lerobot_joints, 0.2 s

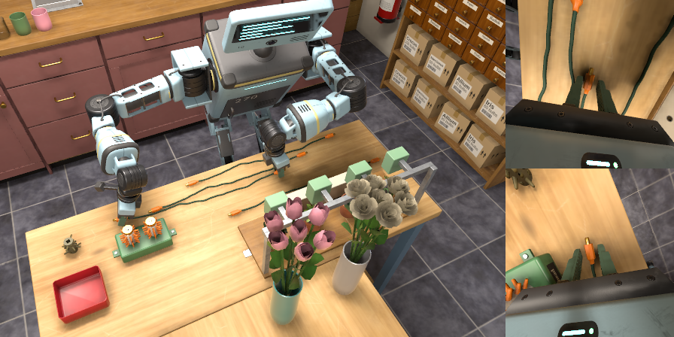R joints 125 83 -95 96 -108 97 -69, 436 -614 16, -7 -34 -94, -99 17 1, 30. L joints 132 -1 -100 90 -79 90 2, 437 -49 17, -1 18 -98, 100 6 0, 26. Torso joints 343. Base. Camera 1289 -518 1172, -59 25 -76, 37 93 2
{"right_j1.pos": 125.1, "right_j2.pos": 83.3, "right_j3.pos": -94.6, "right_j4.pos": 95.6, "right_j5.pos": -108.5, "right_j6.pos": 96.9, "right_j7.pos": -69.0, "right_grip.pos": 27, "left_j1.pos": 131.9, "left_j2.pos": -1.1, "left_j3.pos": -100.1, "left_j4.pos": 89.7, "left_j5.pos": -79.2, "left_j6.pos": 90.2, "left_j7.pos": 2.3, "left_grip.pos": 24, "t1.pos": 343.1, "forward.pos": 0.0, "left.pos": 0.0, "turn_left.pos": 0.0}

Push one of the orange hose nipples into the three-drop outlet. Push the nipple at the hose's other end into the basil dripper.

{"right_j1.pos": 125.2, "right_j2.pos": 83.4, "right_j3.pos": -94.6, "right_j4.pos": 95.6, "right_j5.pos": -108.5, "right_j6.pos": 97.0, "right_j7.pos": -69.0, "right_grip.pos": 0, "left_j1.pos": 131.9, "left_j2.pos": -1.1, "left_j3.pos": -100.1, "left_j4.pos": 89.7, "left_j5.pos": -79.2, "left_j6.pos": 90.2, "left_j7.pos": 2.3, "left_grip.pos": 0, "t1.pos": 343.1, "forward.pos": -0.1, "left.pos": -0.1, "turn_left.pos": 0.0}
